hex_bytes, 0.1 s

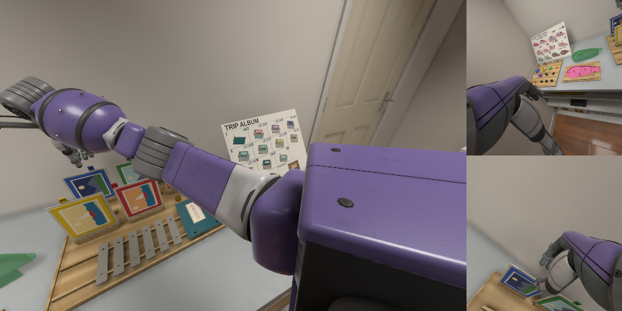R -472 260 423, -1 100 2, -53 -2 85, 26, tips 15 26 124, 21 67 126, 4 67 125, -12 68 122. L -330 102 -356, 0 100 0, 91 0 -42, 96, tips 15 12 123, 21 -106 124, 4 -106 125, -13 -107 122. Base. Head -65 30. Camera 464, 0 50 87, 100 0 0

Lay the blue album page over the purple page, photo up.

8007FE845800800800BA7800800800800800800800800800800800800800800800800800800000800800800800800800800800800800800800800800800800800
